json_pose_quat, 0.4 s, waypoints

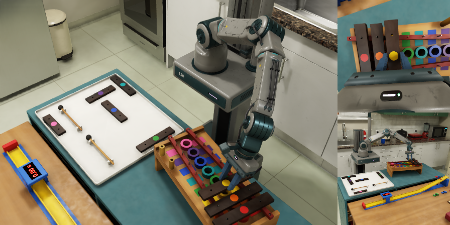R 507 509 193, 37 -8 -93, -20 -98 1, 35. Base. Camera 1128 944 1181, -48 -55 -68, -75 66 0
{"arm": {"position": [0.507, 0.509, 0.193], "rotation": [0.023, 0.976, -0.100, 0.191], "gripper": 0.035}, "base": [0.000, 0.000, 0.000]}

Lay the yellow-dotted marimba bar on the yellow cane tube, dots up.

{"arm": {"position": [0.507, 0.509, 0.184], "rotation": [0.023, 0.977, -0.100, 0.186], "gripper": 0.025}}
